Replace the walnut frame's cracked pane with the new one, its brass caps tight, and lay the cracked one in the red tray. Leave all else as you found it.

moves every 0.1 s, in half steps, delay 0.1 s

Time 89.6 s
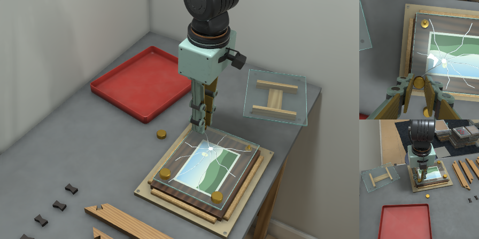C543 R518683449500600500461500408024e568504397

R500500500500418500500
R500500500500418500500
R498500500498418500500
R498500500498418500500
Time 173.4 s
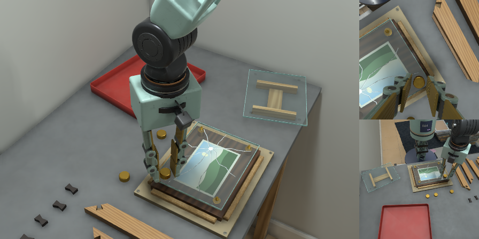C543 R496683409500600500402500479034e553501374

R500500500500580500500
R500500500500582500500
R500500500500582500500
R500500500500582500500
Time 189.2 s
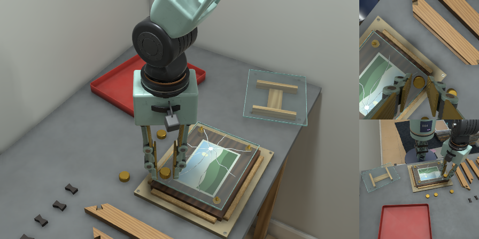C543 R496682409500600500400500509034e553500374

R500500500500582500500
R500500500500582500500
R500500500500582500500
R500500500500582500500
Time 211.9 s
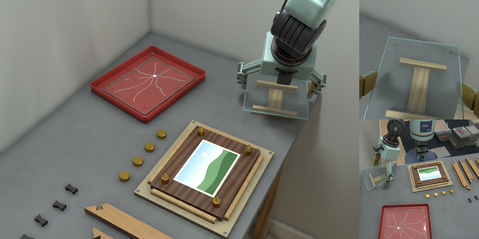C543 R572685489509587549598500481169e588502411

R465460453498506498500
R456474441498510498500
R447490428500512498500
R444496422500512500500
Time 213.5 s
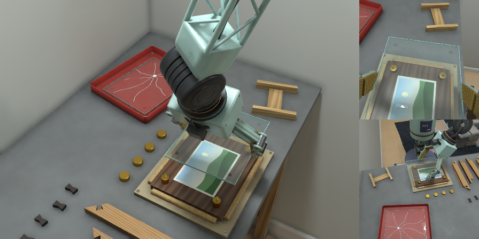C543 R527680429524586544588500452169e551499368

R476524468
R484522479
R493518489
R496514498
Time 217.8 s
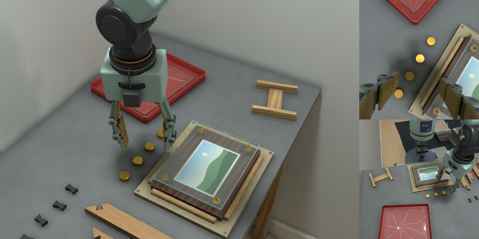C543 R482684428505600504600496493075e545513381

R480538502491490509469
R490522501495494508500
R496510502
hold
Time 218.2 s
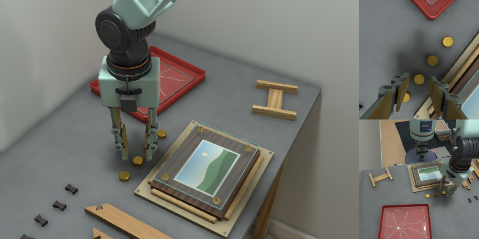C543 R479689429501600500600499499044e544518384

hold
hold
hold
R500504500
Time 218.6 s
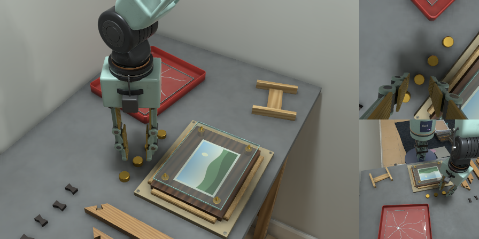C543 R479689429500600500600500499044e544517384

R500508500
R500516498
R500520498
R500522500
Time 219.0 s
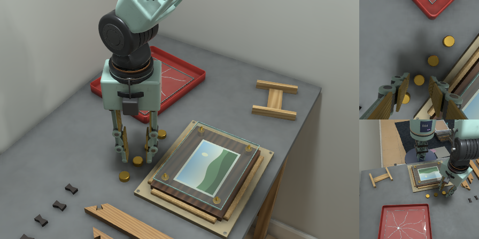C543 R479692429500600500600500499044e544518385

R500520500
R502514500
R500506500500500500460
R500500500500500500460
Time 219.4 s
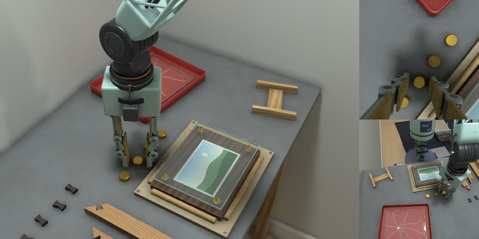C543 R479695429500600500600500499044e542521386

R500500500500500500460
R500500500500500500467
R500500500
hold
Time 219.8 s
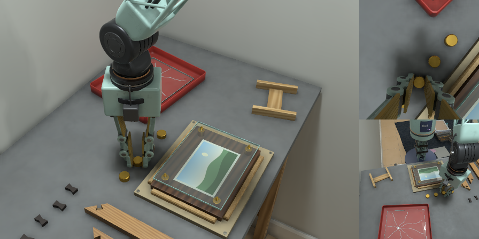C543 R479695429500600500600500499024e542521386

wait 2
R500496500500498500500
R500492500500494500500
R502480498500486500500
R504466496500478500500
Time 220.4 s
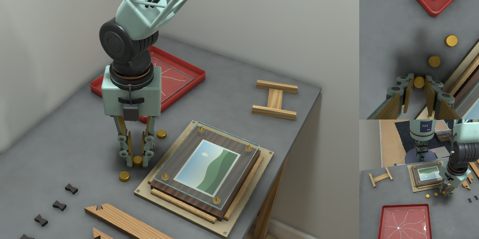C543 R479694429500600500600500502024e543520385

R509448489500470500500
R515438481500464500500
R526438470500462498500
R537448461498460498500
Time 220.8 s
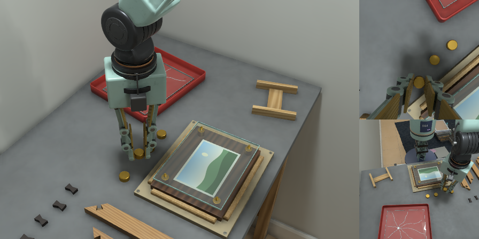C543 R482683426499600501597501526024e549509380

R548468447498460498500
R555484438498462498500
R548500443498468496500
R540510455498474496500
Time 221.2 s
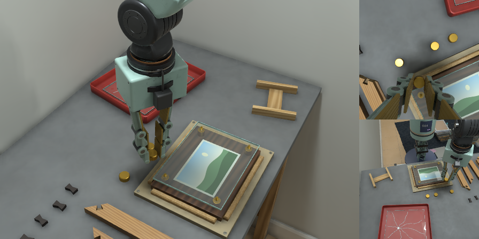C543 R490677416499600501587501550024e554500375

R524516474496484496500
R513514487496492498500
R504508496
R500506500
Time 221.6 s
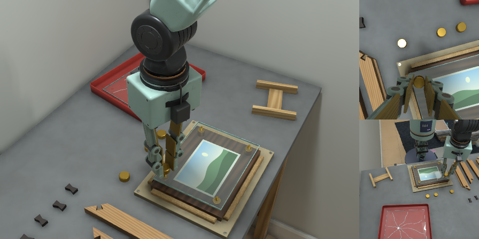C543 R496680409500600500579500561024e554499373

hold
hold
hold
R502502500
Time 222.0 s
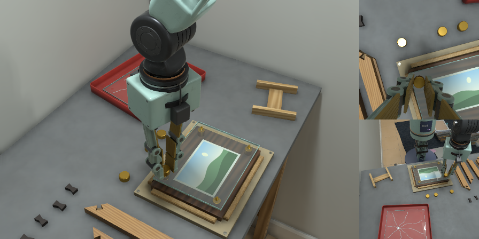C543 R496680409500600500579500561024e554499373

R502504500
R502506500
R500508500
R500508500
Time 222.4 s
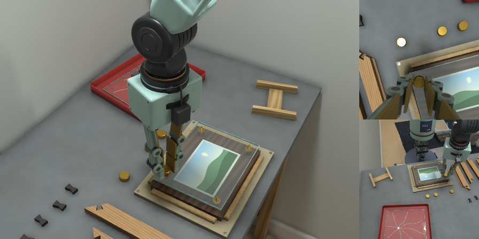C543 R497681409500600500579500561024e553500373

R500506500
hold
R500502500
hold
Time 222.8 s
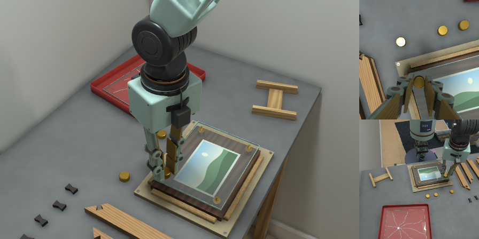C543 R496682409500600500579500561024e553500374

hold
R500500500500534500500
R500500500502570500500
R500500500500584500500
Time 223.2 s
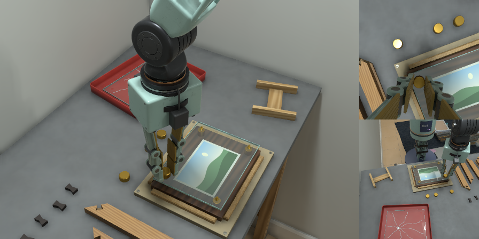C543 R496682409500600500592500539024e553500373

R500500500500582500500
R500500500500582500500
R500500500500582500500
R500500500500582500500
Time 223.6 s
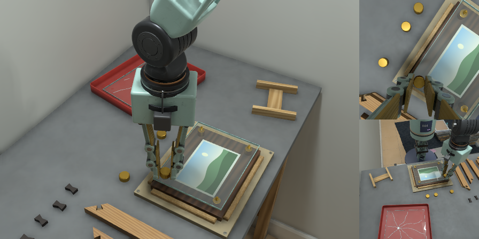C543 R496682409500600500599500486024e553500373

R500500500500582500500
R500500500500582500500
R500500500500582500500
R500500500500582500500
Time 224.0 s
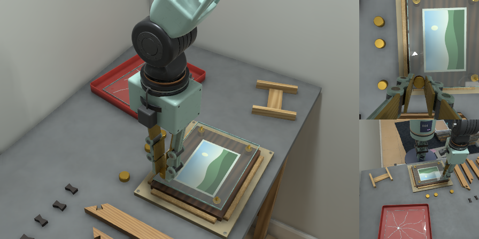C543 R496682409500600500567500426024e553500373

R500500500500582500500
R502500500500584500500
R502500498500584500500
R502500498500582500500
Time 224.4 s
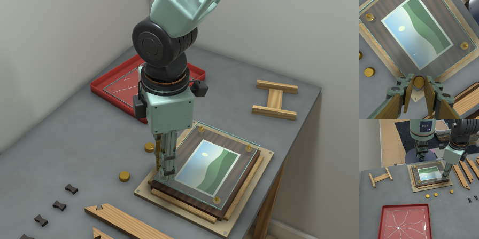C543 R496682409500600500519500402024e553500373

R502500498500582500500
R502500498500584498500
R502500498498584498500
R502500498498582500500
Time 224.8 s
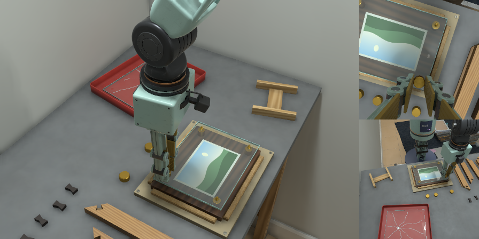C543 R496682409500600500451500413024e553501373

R502500498500582500500
R500500498500582500500
R500500498498582500500
R500500498500584500500
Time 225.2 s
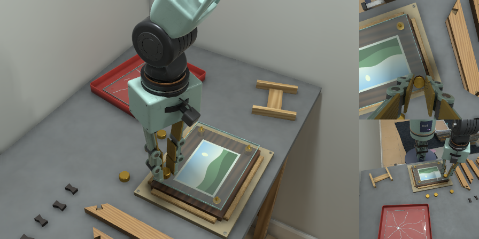C543 R496682409500600500413500450024e553500373

R500500498500584500500
R500500498498582500500
R500500498498582500500
R500500498500582500500
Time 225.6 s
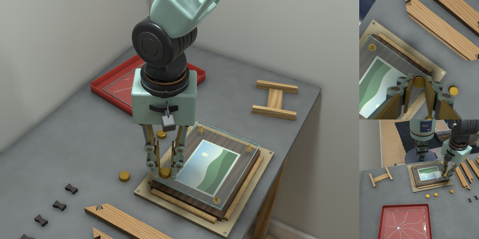C543 R496682409500600500401500510024e553500373

R500500498500582500500
R500500498498582500500
R500500498498584500500
R500500498500584500500
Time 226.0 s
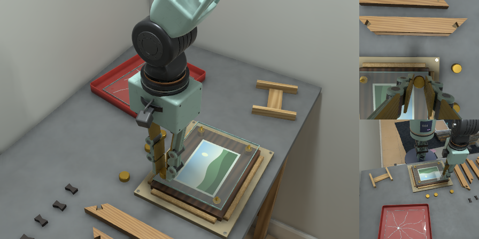C543 R496682409500600500431500572024e553501374

R500500498500582500500
R500500498500582500500
R500502498500578500510
R500500498500550500500
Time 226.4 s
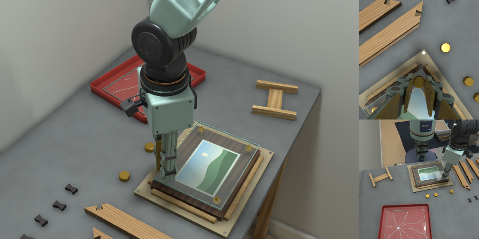C543 R497683409500600500484500599026e553501373

R500500498500518500500
R498500500
hold
hold
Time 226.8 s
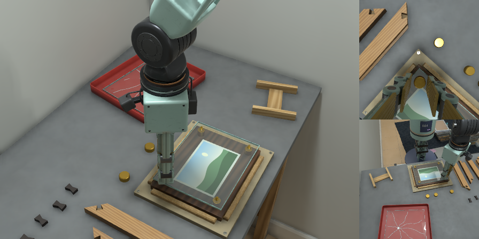C543 R496683409501600500492500600034e552501373

hold
R500500500500466500500
R500500500500430500500
R500500500500416500500
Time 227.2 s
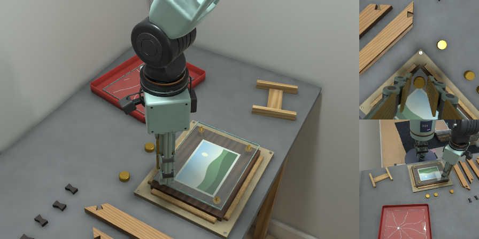C543 R496683409501600500476500597034e552501373

R500500500500416500500
R500500500500418500500
R500500500500418500500
R500500500500418500500
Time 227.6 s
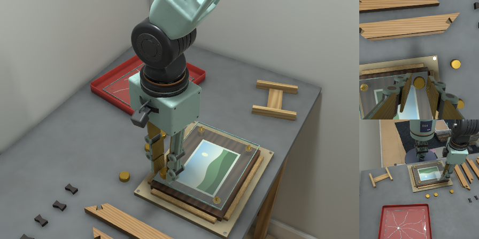C543 R496683409500600500419500558034e552501373

R500500500498416500500
R502498500498416500500
R502500500500418500500
R500500500500418500500
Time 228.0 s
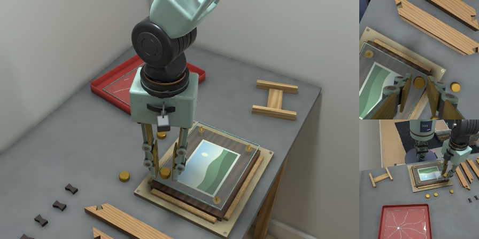C543 R497683409500600500400500507034e553501373

R498500500500418500500
R500500500500418500500
R500500500500416500500
R500500500500416500500
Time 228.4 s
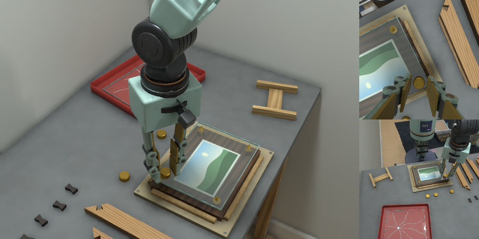C543 R496683409500600500415500448034e553501373

R500500500500418500500
R500500500500418500500
R500500500500418500500
R500500500500418500500
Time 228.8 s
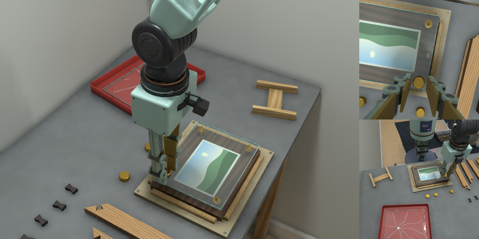C543 R496683409500600500468500405034e553501373

R500500500500416500500
R500500500500416500500
R500500500500418500500
R500500500500418500500
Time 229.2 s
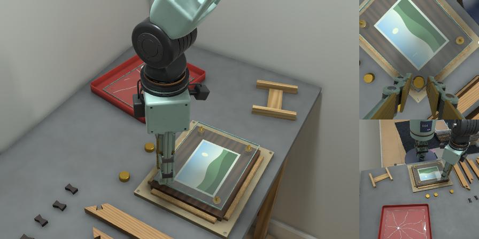C543 R496683409500600500522500403034e553501373

R500500500500418500500
R500500500500418500500
R502500500500418500500
R500500500500418500500
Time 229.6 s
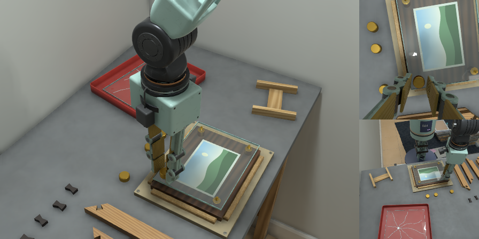C543 R496683409500600500575500434034e553500373

R500500500500418500500
R500500500500416500500
R500500500500418500500
R500500500500418500500
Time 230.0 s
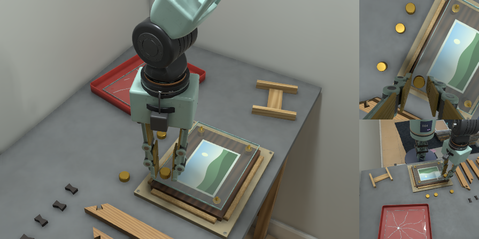C543 R496683409500600500600500497034e553500373

R500500500500418500500
R500500500500418500500
R500500500500422500466
R500500500500452500500
